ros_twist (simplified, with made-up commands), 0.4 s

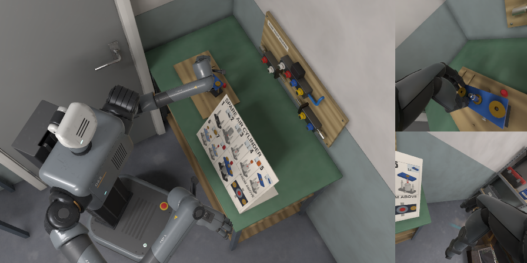R 505 2 296, 0 0 -100, 100 0 0, 96, tips 17 -13 122, 29 106 124, 6 107 125, -18 107 121. L 181 668 109, 1 0 -100, 44 -90 0, 26, tips 17 -26 123, 25 -68 124, 6 -68 125, -13 -40 65. Camera 621 -265 1745, -20 35 -91, 91 41 -4

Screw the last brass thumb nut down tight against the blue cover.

right_twist: {linear: {x: 0.000, y: 0.000, z: 0.000}, angular: {x: 0.00, y: 0.00, z: 0.00}}
right_gripper: {position: 0.096}
right_thumb: {thumb_x: 0.000, thumb_y: 0.000, thumb_z: 0.000}
right_index: {index_x: 0.000, index_y: 0.000, index_z: 0.000}
right_middle: {middle_x: 0.000, middle_y: 0.000, middle_z: 0.000}
right_ring: {ring_x: 0.000, ring_y: 0.000, ring_z: 0.000}
left_twist: {linear: {x: 0.000, y: 0.001, z: -0.001}, angular: {x: -0.01, y: 0.00, z: 0.25}}
left_gripper: {position: 0.016}
left_thumb: {thumb_x: 0.001, thumb_y: -0.010, thumb_z: -0.003}
left_index: {index_x: 0.000, index_y: 0.002, index_z: 0.000}
left_middle: {middle_x: 0.000, middle_y: 0.006, middle_z: -0.001}
left_ring: {ring_x: 0.000, ring_y: 0.000, ring_z: -0.003}
